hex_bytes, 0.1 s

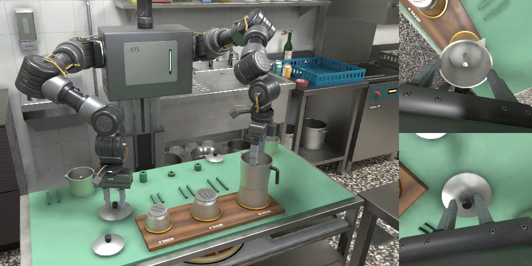R -248 678 934, 0 100 0, -100 0 4, 34. L 196 524 995, 0 100 1, 40 0 92, 91. Base. Camera 727, 1 41 91, 100 -3 0

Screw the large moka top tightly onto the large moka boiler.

7FA800802800800800ECF8008008008008008002C3800800800
